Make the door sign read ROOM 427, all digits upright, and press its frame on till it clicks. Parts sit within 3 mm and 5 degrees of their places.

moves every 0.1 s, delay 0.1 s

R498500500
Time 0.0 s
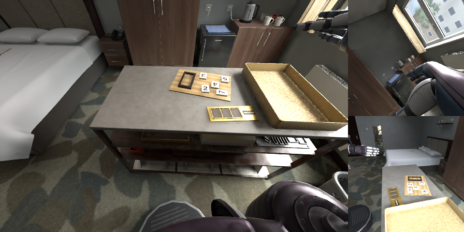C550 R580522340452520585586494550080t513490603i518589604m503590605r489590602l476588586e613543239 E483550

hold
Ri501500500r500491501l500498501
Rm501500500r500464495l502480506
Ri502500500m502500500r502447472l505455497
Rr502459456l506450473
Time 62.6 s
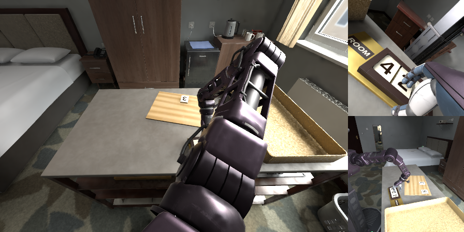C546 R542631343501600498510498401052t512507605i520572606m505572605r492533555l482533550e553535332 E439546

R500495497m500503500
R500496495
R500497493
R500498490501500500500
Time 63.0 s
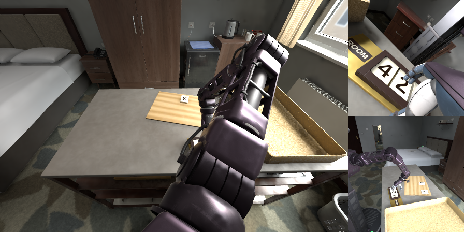C546 R542629342501600498510498401065t512501604i520578605m506578605r492533555l482533550e553533331 E439546

R500499488
R500499487501500500500
R501499487
R501499488501500500500
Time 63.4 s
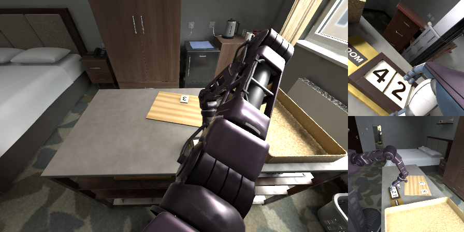C546 R543629338501600499510499401065t512501604i520578605m506578605r492533555l482533550e554530330 E439546

R500500489
R500500491
R500500494
R500499496
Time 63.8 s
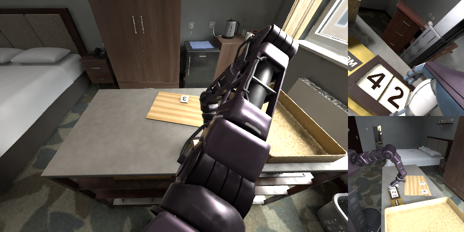C546 R543629334500600500510500401065t512501604i520578605m506578605r492533555l482533550e554528329 E439546

hold
hold
hold
R499504499501499501500
R498508500
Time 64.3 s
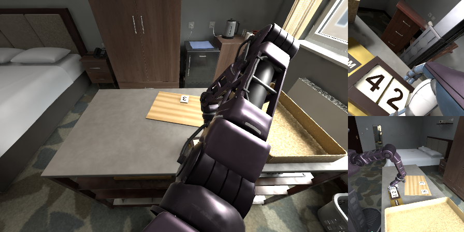C546 R543629334500600500510500401065t512501604i520578605m506578605r492533555l482533550e554528329 E439546

R498511500
R499511500
R499512500
R499516500
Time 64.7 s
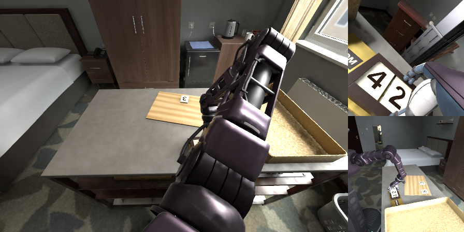C546 R543631334500600500511500401065t512500604i520578605m506578604r492533555l482533550e554530330 E438546

Ri500501500
Rm500501502
R500501502500500500500t501503501i500500501m500499502
hold
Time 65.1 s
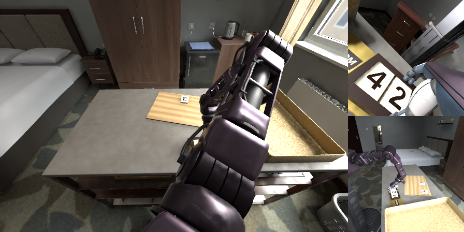C546 R544632335500600499511499401065t512500604i520577605m506578604r492533555l482533550e554531332 E439546

Rt501504501i500499500
Rt501502500
Rm500497501
R499501499t501509500i500497500m500495500l500500499
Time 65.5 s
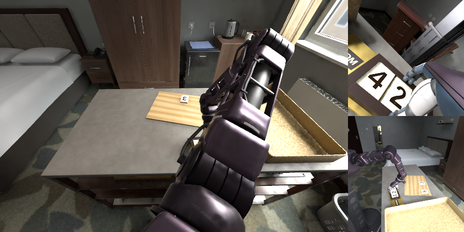C546 R543631334500600499511499401063t513502605i520576606m505578605r492533555l482533550e554530330 E439546

R499497499t501521499i500490500m500489499r500500498l500500498
R499495499502501500500t501524498i499488500m500486498
R499494499t499494500i500503500m500502500r500500501l500500501
R499496499501500500500t499483501i500509500m500508501
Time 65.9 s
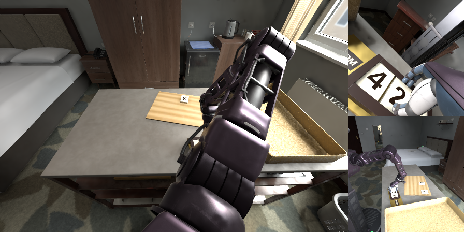C546 R543630334500600500511500401036t514520604i519568606m505568604r492533554l482533549e554529329 E439546

hold
R498500499t500492499
Rm500501500
hold
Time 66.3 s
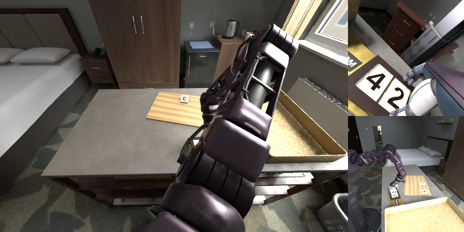C546 R543629334500600500511500401060t512503605i519576606m505576605r492533556l482533550e554528329 E439546

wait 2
Rt500498500i500504499m500502500
Rt500488499i500515496m500510498r500500507l500500502
Rt500476493i499524491m499521493r498515532l500503520
Rt500473487i498523489m498528488r497551540l496527537
